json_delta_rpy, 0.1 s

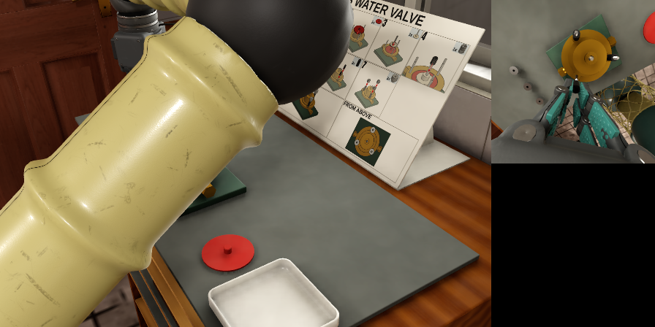R 675 61 1030, 0 1 -100, -92 -38 -1, 13. Camera 196 -589 1405, 63 57 -53, 65 -76 -5

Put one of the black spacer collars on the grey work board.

{"arm": {"position": {"x": 16.5, "y": 14.8, "z": -8.6}, "rotation": {"roll": 0.1, "pitch": 0.0, "yaw": -7.2}, "grip": 0.00}}
